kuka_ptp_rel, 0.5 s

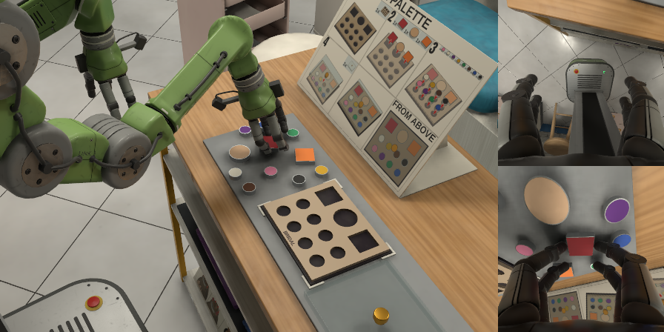R joints -19 2 39 65 125 116 102, 573 -98 30, 28 -19 -94, 57 82 0, 40, tips 18 -28 146, 18 28 147, -18 28 147, -18 -28 147. L joints -26 -58 82 92 110 159 -134, 305 89 110, 0 0 -100, 0 -100 0, 126, tips 18 74 147, 18 -74 147, -18 -74 147, -18 74 147. Torso joints 658. Base. Camera 44 -822 803, 39 61 -69, 84 -55 -2

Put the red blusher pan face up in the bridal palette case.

R: PTP_REL {A1 -0.17, A2 -0.43, A3 1.26, A4 0.36, A5 -1.26, A6 1.47, A7 -1.58}
R: GRIP(21.6)
R: SET_thumb({thumb_x 0.0, thumb_y 5.4, thumb_z -0.8})
R: SET_index({index_x 0.0, index_y -7.6, index_z -1.8})
R: SET_middle({middle_x 0.0, middle_y -7.6, middle_z -2.0})
R: SET_ring({ring_x 0.0, ring_y 7.6, ring_z -2.0})
